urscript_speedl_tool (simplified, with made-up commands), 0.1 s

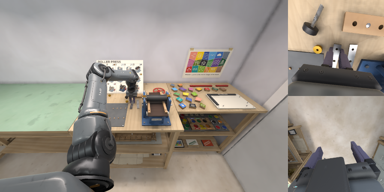R 298 342 -384, 0 100 0, 12 0 -99, 94. L -108 593 715, 0 100 0, 100 0 -6, 21. Base. Head 83 36. Camera 602, 0 59 80, 100 0 0

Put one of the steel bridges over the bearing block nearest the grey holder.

right: speedl(in_tool([0.000, 0.000, 0.000, 0.00, 0.00, 0.00]), a=5)
right: rq_move(0)
left: speedl(in_tool([0.001, -0.001, -0.110, 0.00, 0.00, 0.00]), a=5)
left: rq_move(254)
set_base([0.000, 0.000, 0.00])
set_head([0.00, 0.00])
